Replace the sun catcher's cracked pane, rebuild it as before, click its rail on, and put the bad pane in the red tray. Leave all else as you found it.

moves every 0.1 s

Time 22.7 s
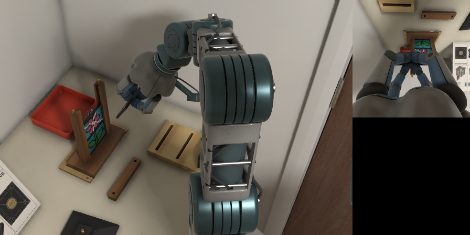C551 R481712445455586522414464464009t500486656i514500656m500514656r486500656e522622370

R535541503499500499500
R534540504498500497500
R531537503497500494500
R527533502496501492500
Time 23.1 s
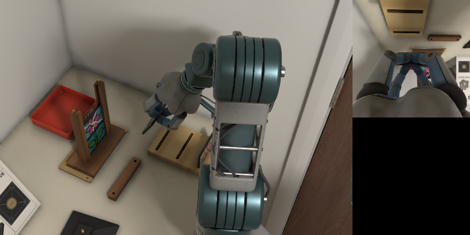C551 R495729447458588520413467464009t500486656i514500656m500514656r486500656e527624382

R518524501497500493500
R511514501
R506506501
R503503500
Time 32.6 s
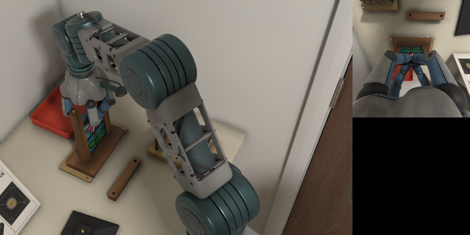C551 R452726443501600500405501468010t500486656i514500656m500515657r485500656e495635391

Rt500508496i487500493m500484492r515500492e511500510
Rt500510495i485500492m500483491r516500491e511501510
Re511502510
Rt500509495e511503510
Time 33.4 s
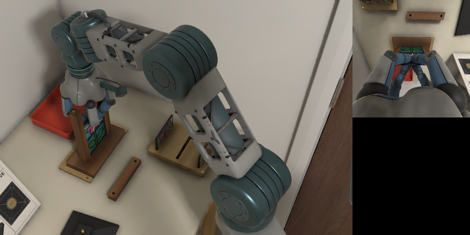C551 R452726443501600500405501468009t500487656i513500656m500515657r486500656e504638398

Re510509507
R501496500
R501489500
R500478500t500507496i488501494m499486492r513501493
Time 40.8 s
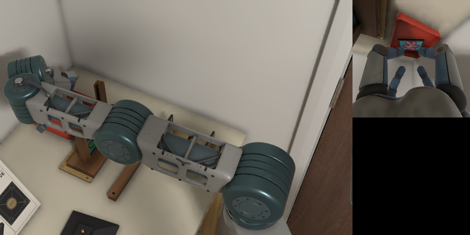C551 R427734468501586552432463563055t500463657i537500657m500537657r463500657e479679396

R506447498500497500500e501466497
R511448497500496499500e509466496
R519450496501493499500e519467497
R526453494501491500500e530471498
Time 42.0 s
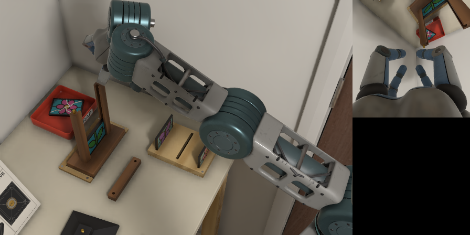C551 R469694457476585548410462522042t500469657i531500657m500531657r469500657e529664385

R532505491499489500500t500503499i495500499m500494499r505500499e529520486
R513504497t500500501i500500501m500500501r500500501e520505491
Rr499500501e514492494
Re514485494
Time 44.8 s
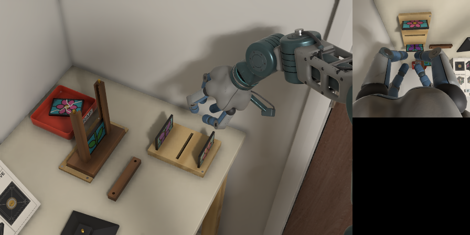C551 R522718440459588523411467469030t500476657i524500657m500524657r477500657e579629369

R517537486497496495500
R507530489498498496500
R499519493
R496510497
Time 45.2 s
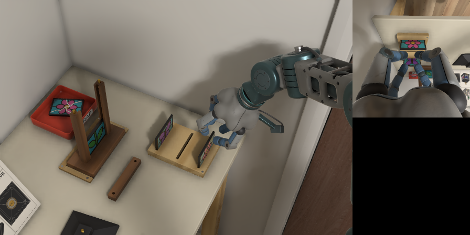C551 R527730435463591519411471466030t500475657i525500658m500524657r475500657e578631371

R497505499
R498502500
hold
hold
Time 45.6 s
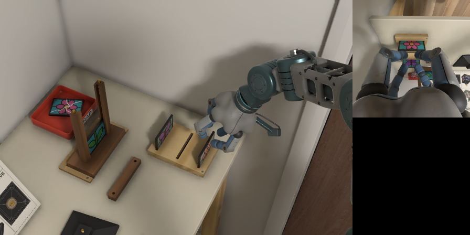C551 R526732435463591519411471466030t500475657i525500658m500524657r475500657e578631371

R500500500
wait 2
R497503501498500496500
R495506502495500491500
R493510504493499487500e482509516
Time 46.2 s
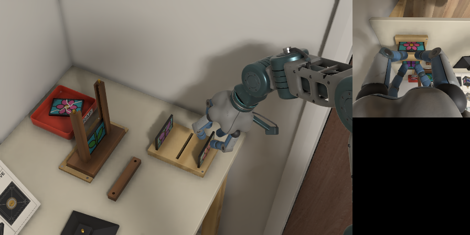C551 R525733435469594515409475467030t500475657i525500658m500524657r475500657e575632374

R493513504492499484500
R494515502492500483500
R494515502493500483500
R496515501494500486500
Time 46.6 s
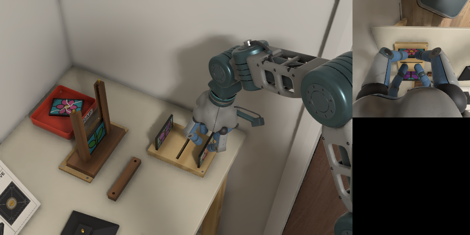C551 R523739436491600504406493468030t500475657i525500658m500525657r475500657e565637383

R498515500496500490500
R500514500498500495500
R500512500
R500507500
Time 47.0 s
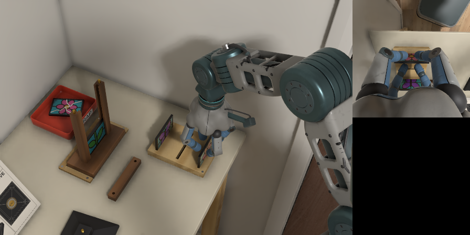C551 R523745436500600500405500468030t500475657i525500658m500525657r475500657e559640388

hold
hold
Rt500506500i493500500m500495501r505500501
Rt500511500i489500500m500489501r511500501
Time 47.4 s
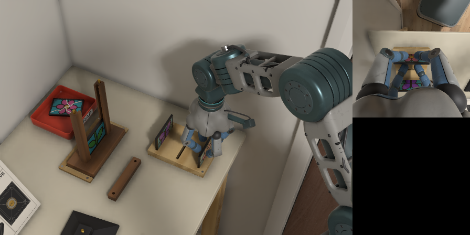C551 R523745436500600500405500468025t500479658i522500658m500522658r477500658e559640388

Rt500508500i494500499m500490500r511500500
Rt500505500i494500500r506500500
Rt500502499i495500498m500496498r503500498
Rt500507496i489500494m500490494r509500494
Rt500511494i484500491m500484491r516500491
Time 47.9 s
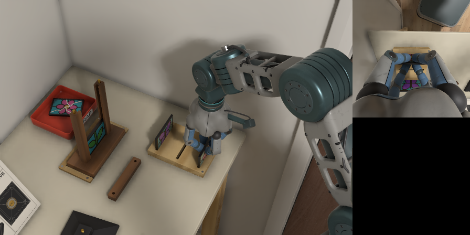C551 R523745436500600500405500468011t500485657i515500657m500515657r485500657e559640388

Rt500511494i484500491m500483491r516500491
Rm500484491
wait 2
R500492500
R499482500
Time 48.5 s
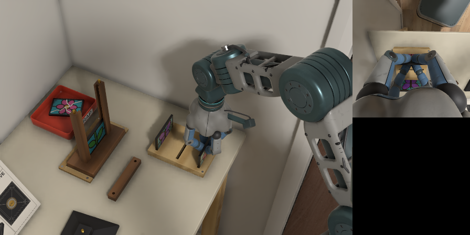C551 R523744436500600500405500468009t500486656i514500656m500514657r486500656e559640388

R493470499500500501500
R486463498501500503500
R478461497504500508500
R473463496506500513500
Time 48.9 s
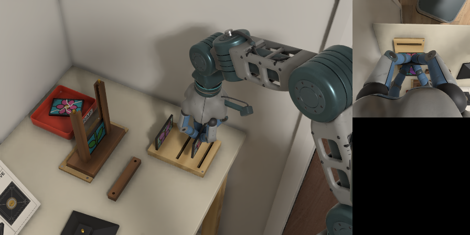C551 R517730436494600503405496468009t500486656i514500656m500514657r486500656e562634383

R472467496508500516500
R473470497508500517500e516493478
R471472496508500518500
R469471497508500517500
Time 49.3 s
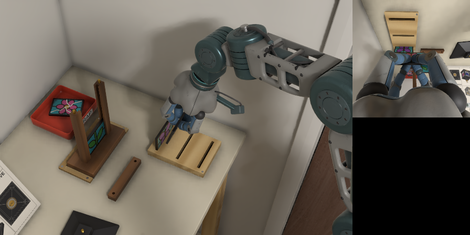C551 R504717434471595515409477467009t500486656i514500656m500514657r486500656e568630374

R464470498506499513500
R459468499504499509500
R455467501502500505500
R453468502
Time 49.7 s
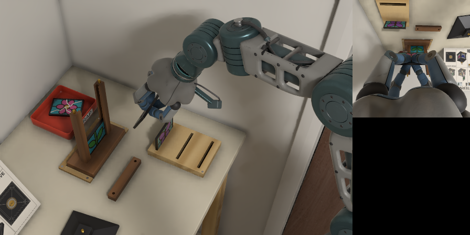C551 R487703434458588521413467464009t500486656i514500656m500514657r486500656e566629373

R451471504500500500500
R450474505499500498500
R452479508498500496500
R456484510498500496500i484499491r514499492
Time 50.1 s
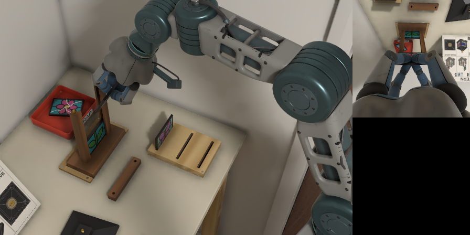C551 R467692436461590519412469465009t500486656i514500656m500514657r486500656e551631383

R469491509499500497500e467513518
R482496506
R492498503500500500500
R496499502
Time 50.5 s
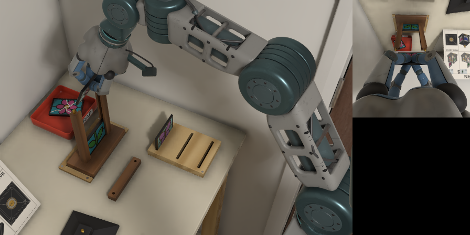C551 R458689439464592518411471465009t500486656i514500656m500514657r486500656e541635389

R497500501
hold
R500500500
hold
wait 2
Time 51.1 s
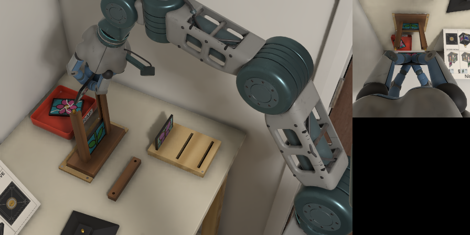C551 R457689440464591518411471465009t500486656i514500656m500514657r486500656e541635389

R499505502499500499500
R498509505499501497500
R497511505498501495500i484499491r514499493
R496510502497500494500
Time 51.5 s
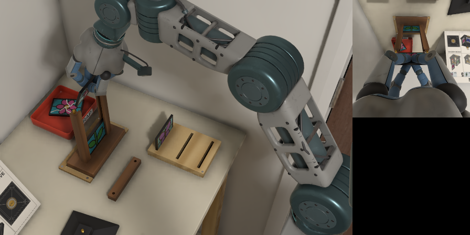C551 R456693441468594516409475466009t500486656i514500656m500514657r486500656e538637391

R497508501497500495500i484499491m499484491r514499493
R497507501498500495500i484499491r514499493
R496503502496500491500i484499491r514499493
R495501503494500487500i484499491m499484491r514499492
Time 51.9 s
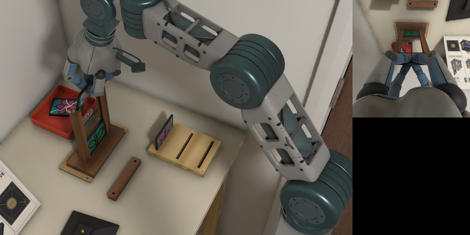C551 R455695441479597510407483467009t500486656i514500656m500514657r486500657e531639395

R492501504493500486500i484499491m499484491r514499492
R493502504493500486500i484499491r514499493
R494503504495500488500i484499491r514499493
R494504502496500491500i484499491r514499493
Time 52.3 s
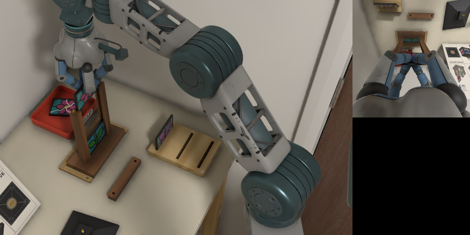C551 R452697443497600501405497468009t500486656i514500656m500514657r486500657e515641402

R497502501i484499491r514498493
Ri484499491m499485492r514498493
Ri484498490m499485491r514498492
Ri484498490m499485491r514498492
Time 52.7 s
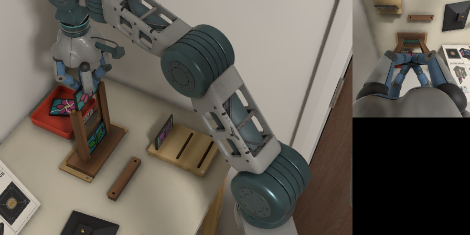C551 R452697443499600500405499468009t500486656i514500656m500514657r486500657e511640402

R500500500500500499500i484498491m499485491r514498492
Ri484498491m499485491r514498492
Ri484498492m499485492r514498493
Ri484498492m499485492r514498493
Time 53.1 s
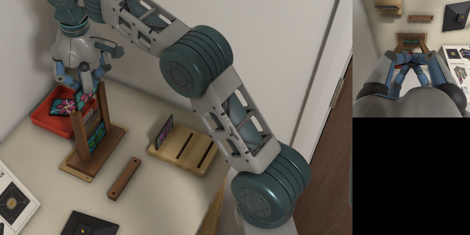C551 R452697443500600500405500468009t500486656i514500656m500514656r486500657e510641402

Ri484498491m499485492r514498493
Ri484498491m499485492r514498493
Ri484498491m499485492r514498493e500497495
Ri484498491m499485492r514498493e498493492
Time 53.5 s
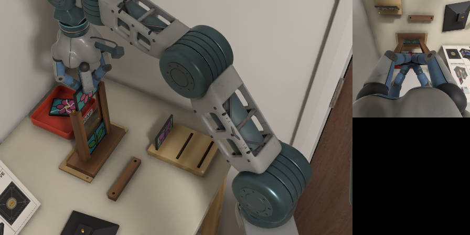C551 R452697443500600500405500469009t500486656i514500656m500514656r486500657e510640401

Ri484498490m499485491r514498492e496492493
Ri484498490m499485491r514498492
Ri484498491m499485492r514498493
R500499500i484498491m499485492r514498492
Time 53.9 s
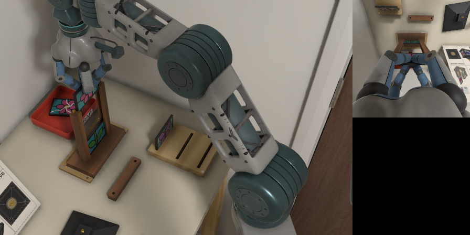C551 R452697443500600500405500469009t500486656i513500656m500514656r486500657e510638399

Ri484498491m499485492r514498492
Ri484498491m499485492r514498492
Ri484498491m499485492r514498492
R500505500i484498491m499485492r514498493
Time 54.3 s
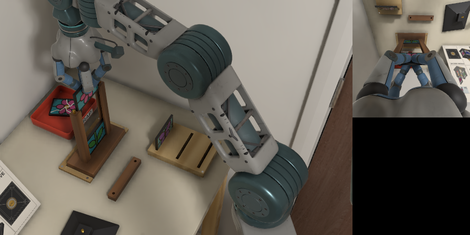C551 R452697443500600500405500468009t500486656i513500656m500514656r486500656e510638399

R500514500i484498491m499485492r514498493
R500525500i484498491m499485492r514498492
R500534500i484498491m499485492r514498492
R500539500i484498491m499485492r514498492
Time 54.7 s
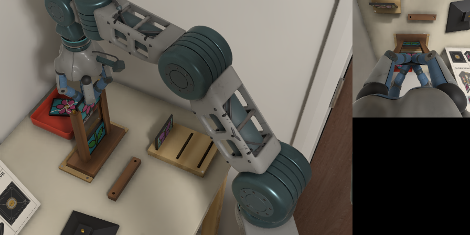C551 R452709443500600500405500468009t500486656i513500656m500514656r486500656e510639400

R500540500i484498491m499485492r514498492
R500535500t500510494i484498491m499485492r514498492
R500528500i484498491m498485492r514498492
R500521500i484498491m498485492r514498493
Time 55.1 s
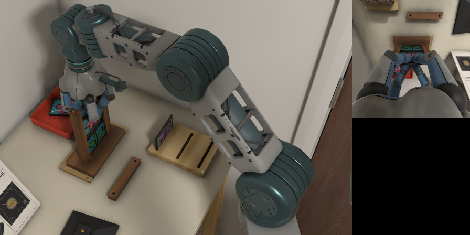C551 R452723443500600500405500468009t500486656i513500656m500514656r486500656e509642401

R501515500i484498491m498485492r514498493
R501508500i484498491m498485492r514498493
R500503500i484498491m498485492r514498492
Ri484498491m498485492r514498492
Ri484498491m498485492r514498492
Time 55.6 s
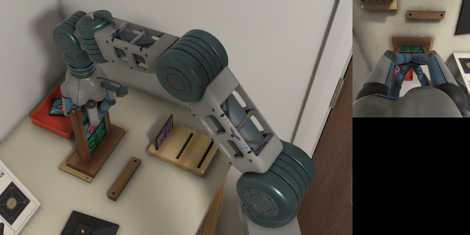C551 R452726443500600500405500468009t500486656i513500656m500514656r486500656e509643402

Ri484498491m498485492r514498493
Rt500507497i489498494m499489495r510498495
Rt500502499i497500498m500497498r503500498
Rt500499500i501500500m500501500r499500500
Rt500497500i503500500m500503500r497500500
Rt500495500i506500500m500506500r495500500
Rt500490500i510500500m500509500r491500500
Rt500491501i509500501m500509501r491500501
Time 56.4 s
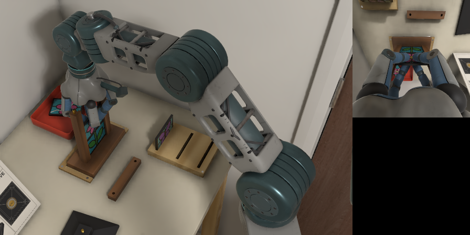C551 R452726443500600500405500468022t500480656i520500656m500520657r480500657e509643402

Rt500495501i505500501m500505501r495500501
R500498500t500499501
R500491500
R500481500
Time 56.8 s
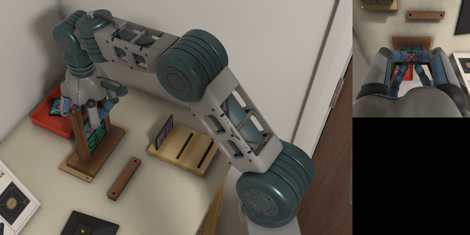C551 R452725443500600500405500468031t500475657i525500657m500525658r475500657e509642402

R500467500
R500457500
R502453500500500501500
R507457500501500503500
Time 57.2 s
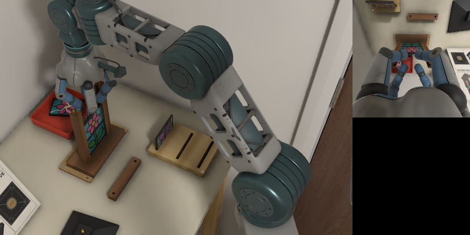C551 R452708443499600500405499468031t500475657i525500657m500526658r475500657e511638399

R517469501504500507500
R525482501506500511500
R529494501507500515500
R529503502507500516500
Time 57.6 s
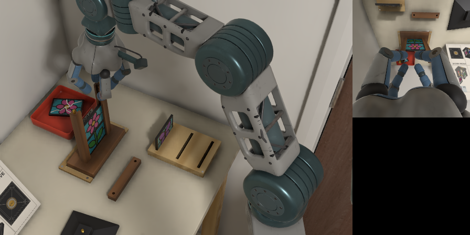C551 R461700444484598509406488468031t500475657i525500657m500526658r475500657e528630394

R528509501507500516500
R527512501507500516500
R530516501507500516500
R533520502507499514500
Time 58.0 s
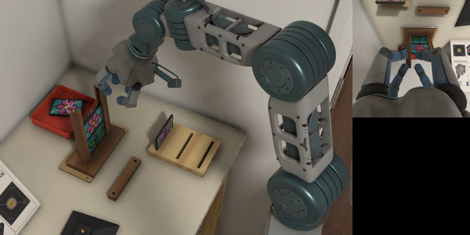C551 R472704445462591519411470466031t500475657i525500657m500526658r475500657e548625386

R537526502504499509500
R539531503
R539534504
R537536505499500499500
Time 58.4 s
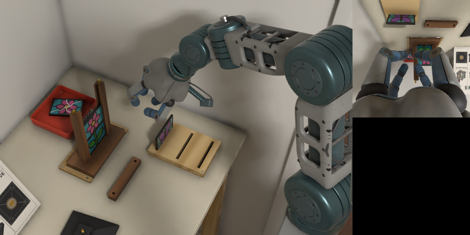C551 R488717446455586522414465464031t500475657i525500657m500526658r475500657e558625384

R532535505499500497500
R524532505498500495500e501509513
R514523504
R505514502499500498500
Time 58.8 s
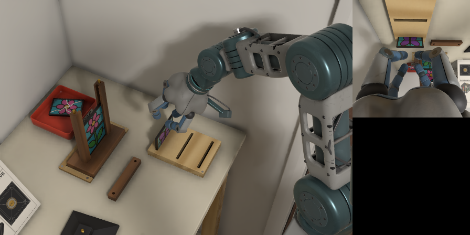C551 R499730448459589520412468464031t500475657i525500657m500526658r475500657e559628389

R501507501
R499503501
R500501501
hold
